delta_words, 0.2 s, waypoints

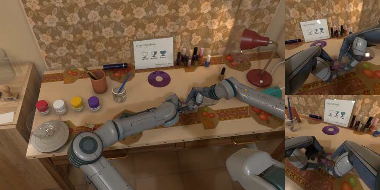R 199 873 681, -50 83 -26, -23 16 96, 11, tips 15 26 122, 15 69 123, 6 37 87, -9 32 79, -18 32 70. L 164 877 672, 51 84 20, 24 9 -97, 7, tips 16 -29 122, 15 -67 123, 7 -36 86, -9 -31 79, -18 -32 70. Camera 1654, -1 76 65, 100 2 0

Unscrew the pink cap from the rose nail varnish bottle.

R down 7 away 1 tipaway 1 close 1t500500500i500499500r500499499l500500500 L down 2 away 1 tipaway 0 open 1t499501500i500500500m500501500r500500500l500500500
